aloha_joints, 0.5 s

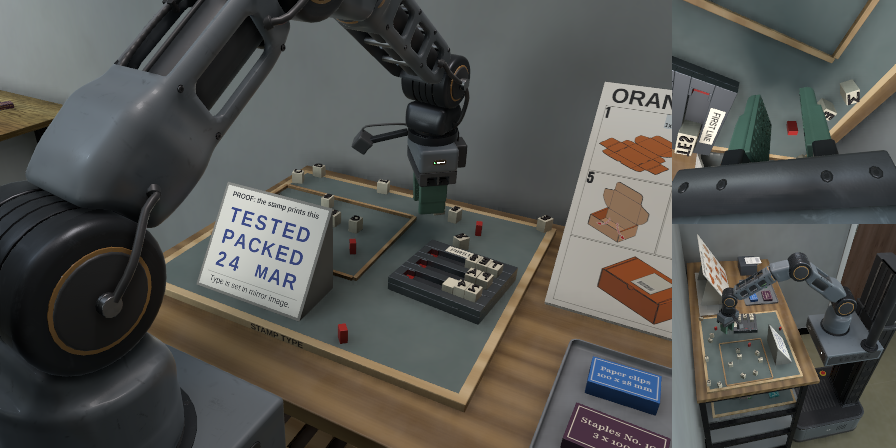R joints 6 46 79 2 50 47, 621 -57 78, 10 1 -100, 81 58 9, 29. Torso joints 513. Base. Camera -141 -353 469, 75 45 -47, 52 -86 0
[0.111, 0.803, 1.379, 0.033, 0.866, 0.817, 0.31, 0.513, 0.000, 0.000, 0.000]

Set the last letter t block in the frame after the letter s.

[-0.057, 1.009, 0.999, 0.021, 0.913, 0.199, 0.31, 0.513, 0.000, 0.000, 0.000]
